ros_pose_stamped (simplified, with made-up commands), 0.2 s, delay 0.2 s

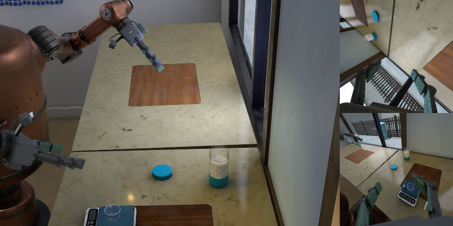R 520 -4 238, 9 83 -55, 100 -5 8, 100. L 252 578 215, 74 15 -66, -59 61 -53, 100. Camera 1490 -545 983, -63 59 -50, 70 71 -3
right_pose: {position: {x: 0.5200, y: -0.0043, z: 0.2383}, orientation: {x: -0.625, y: -0.620, z: -0.368, w: 0.298}}
right_gripper: {position: 0.1000}
left_pose: {position: {x: 0.2522, y: 0.5779, z: 0.2155}, orientation: {x: -0.424, y: 0.805, z: -0.118, w: 0.398}}
left_gripper: {position: 0.1000}

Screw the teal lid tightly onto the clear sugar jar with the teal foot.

right_pose: {position: {x: 0.5358, y: 0.0460, z: 0.2270}, orientation: {x: -0.647, y: -0.596, z: -0.378, w: 0.289}}
left_pose: {position: {x: 0.3354, y: 0.5015, z: 0.1789}, orientation: {x: -0.557, y: 0.725, z: -0.183, w: 0.361}}
